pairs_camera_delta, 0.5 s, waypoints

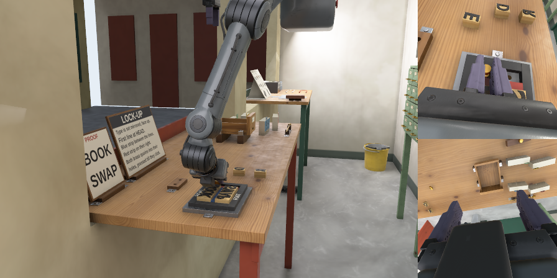R 18 -543 1799, 1 98 21, 29 -20 94, 94. L 24 115 1131, 24 35 91, 96 5 -28, 14. Base. Camera 395, -1 -98 -21

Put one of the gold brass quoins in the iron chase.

R: position x=+0 y=+0 z=+0 rotation rx=-0.1 ry=+0.0 rz=-0.1 | L: position x=+1 y=+12 z=+6 rotation rx=-0.2 ry=-0.1 rz=+0.0 grip=-14 | base forward=+0 left=+0 turn_left=+0.0
